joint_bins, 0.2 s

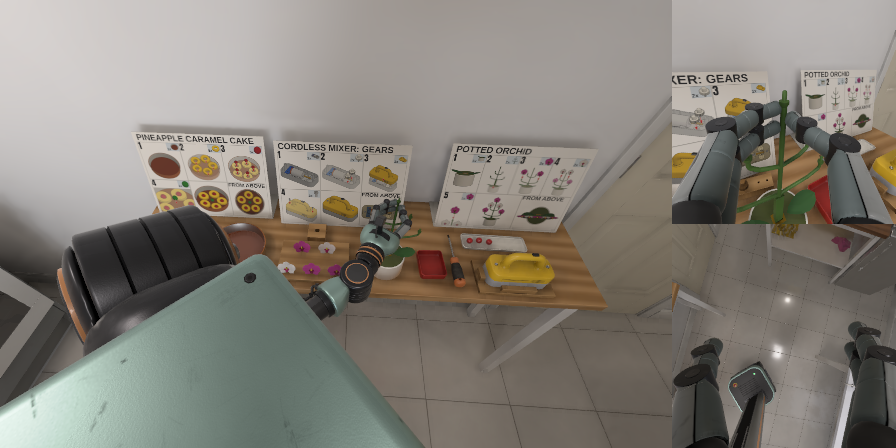R joints 43 92 120 -93 116 -42, 380 -496 640, 35 -30 -89, -45 -89 12, 126, tips 0 -75 146, 12 74 147, -12 74 147. L joints -15 7 105 96 24 1, 549 358 278, 93 37 0, 37 -93 -1, 2, tips 0 9 145, 12 -10 146, -12 -10 146. Torso joints 925. Base. Head 50 50. Camera 102 58 833, 41 50 -77, 77 -64 0

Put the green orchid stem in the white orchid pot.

128 128 128 128 128 128 255 128 128 128 128 128 128 128 128 128 129 127 124 121 128 135 0 128 128 128 128 128 128 128 128 128 128 128 128 128 128 128
